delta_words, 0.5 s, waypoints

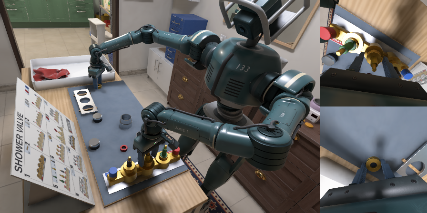R -290 622 985, 0 100 -1, -19 -1 -98, 41. L 31 570 445, 0 100 0, -70 0 -71, 53. Base. Camera 649, 8 59 80, 99 -13 0

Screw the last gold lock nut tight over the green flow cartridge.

R down 1 close 11 L left 1 down 1 ccw 62 B500500500
